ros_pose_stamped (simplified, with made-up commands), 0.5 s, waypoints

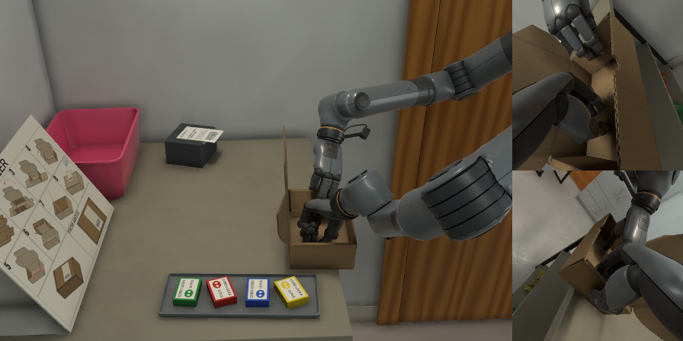R 535 -21 822, 26 14 -96, -27 96 6, 14, tips 16 36 121, 25 67 124, 6 65 123, -13 42 58. L 517 124 801, 27 16 -95, -67 74 -6, 18, tips 17 -30 124, 25 -66 125, 6 -64 125, -13 -40 67. Base. Camera 315 1142 1577, 27 -82 -50, -95 -30 -3
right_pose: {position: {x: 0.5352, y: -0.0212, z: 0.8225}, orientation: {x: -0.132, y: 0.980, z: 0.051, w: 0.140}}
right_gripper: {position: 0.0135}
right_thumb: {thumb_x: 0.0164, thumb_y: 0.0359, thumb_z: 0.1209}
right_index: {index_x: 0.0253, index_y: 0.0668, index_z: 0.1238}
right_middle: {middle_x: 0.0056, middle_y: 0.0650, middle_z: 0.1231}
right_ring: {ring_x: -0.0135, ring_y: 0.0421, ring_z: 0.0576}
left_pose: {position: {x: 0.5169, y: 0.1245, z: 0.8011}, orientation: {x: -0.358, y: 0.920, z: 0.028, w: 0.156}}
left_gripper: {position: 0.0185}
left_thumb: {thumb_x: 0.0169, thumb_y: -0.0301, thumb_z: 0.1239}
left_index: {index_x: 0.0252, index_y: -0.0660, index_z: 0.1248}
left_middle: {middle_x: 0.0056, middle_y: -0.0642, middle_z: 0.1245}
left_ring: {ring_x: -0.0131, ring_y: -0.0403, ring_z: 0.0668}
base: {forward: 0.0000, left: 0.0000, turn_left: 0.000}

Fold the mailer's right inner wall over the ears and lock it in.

right_pose: {position: {x: 0.5379, y: -0.0241, z: 0.8197}, orientation: {x: -0.146, y: 0.970, z: 0.150, w: 0.121}}
right_gripper: {position: 0.0000}
right_thumb: {thumb_x: 0.0212, thumb_y: 0.0615, thumb_z: 0.1098}
right_index: {index_x: 0.0243, index_y: 0.0506, index_z: 0.1189}
right_middle: {middle_x: 0.0056, middle_y: 0.0478, middle_z: 0.1164}
right_ring: {ring_x: -0.0133, ring_y: 0.0424, ring_z: 0.0575}
left_pose: {position: {x: 0.5150, y: 0.1290, z: 0.7840}, orientation: {x: -0.358, y: 0.921, z: 0.036, w: 0.149}}
left_gripper: {position: 0.0222}
left_thumb: {thumb_x: 0.0189, thumb_y: -0.0276, thumb_z: 0.1240}
left_index: {index_x: 0.0253, index_y: -0.0660, index_z: 0.1254}
left_middle: {middle_x: 0.0056, middle_y: -0.0644, middle_z: 0.1246}
left_ring: {ring_x: -0.0132, ring_y: -0.0403, ring_z: 0.0670}
